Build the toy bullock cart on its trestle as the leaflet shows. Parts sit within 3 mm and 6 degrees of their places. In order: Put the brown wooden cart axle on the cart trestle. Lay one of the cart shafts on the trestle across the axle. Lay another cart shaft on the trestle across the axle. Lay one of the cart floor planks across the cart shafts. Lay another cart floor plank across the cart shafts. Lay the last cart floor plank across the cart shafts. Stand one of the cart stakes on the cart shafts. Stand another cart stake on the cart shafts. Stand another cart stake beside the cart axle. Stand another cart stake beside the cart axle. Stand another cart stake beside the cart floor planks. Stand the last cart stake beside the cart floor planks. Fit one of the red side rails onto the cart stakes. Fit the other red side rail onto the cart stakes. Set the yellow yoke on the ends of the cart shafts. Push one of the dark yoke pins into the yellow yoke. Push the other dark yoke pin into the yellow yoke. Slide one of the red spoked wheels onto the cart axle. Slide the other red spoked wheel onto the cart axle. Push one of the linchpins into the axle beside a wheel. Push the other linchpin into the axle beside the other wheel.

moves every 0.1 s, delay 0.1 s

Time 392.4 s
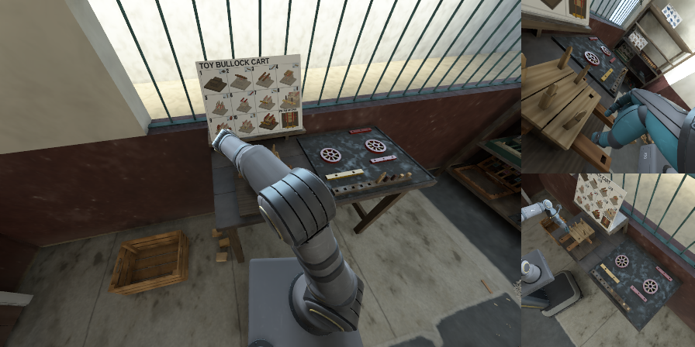C550 R505630357502600505598497520022t513515605i513563605m505537559e514559283

R562507502501499500500
R563509512501499501500
R564510516502500501500
R564510517
R564509517503500500500
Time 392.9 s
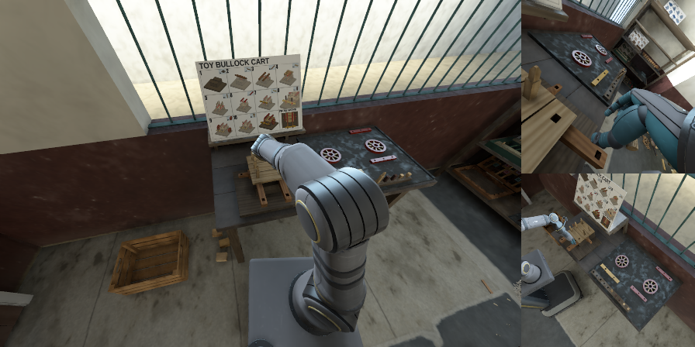C550 R532633359500600508598498521022t513515605i513563605m506536562e526553279

R564508516503499500500
R565508515503499501500
R565507514503499501500
R565507514503500501500
R565505514503500501500
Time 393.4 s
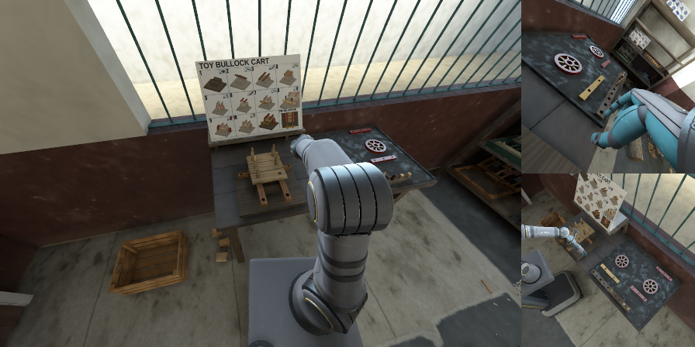C550 R558637365499599511598499521022t513515605i513563605m506536562e530554283

R566505513503500501500
R566504512503499501500
R566503511503499500500
R566502511503499500500
R566502510503500501500
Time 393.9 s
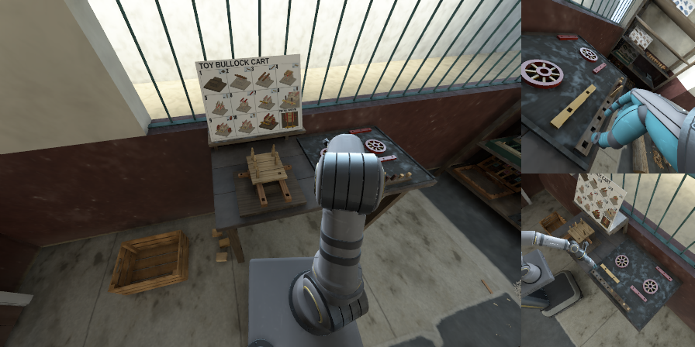C550 R587639371497599515598499522022t513515605i513563605m506536562e535557292

R567502509503500501500
R567501509
R566501509502499500500
R565501509502499501500
R563502508
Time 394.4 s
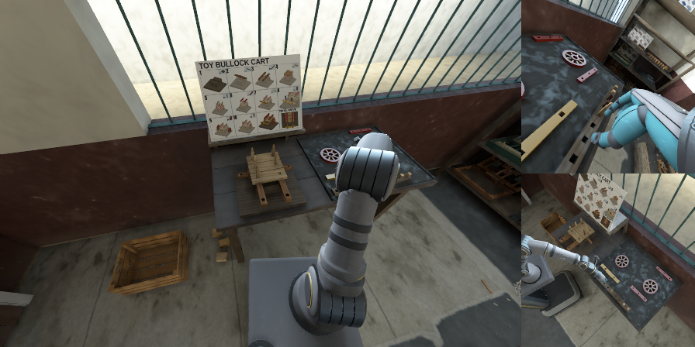C550 R620640375496598518597500523022t513515605i513563605m506536562e548564302

R557505507502500501500
R542512506502500500500
R525518504
R510516503
hold
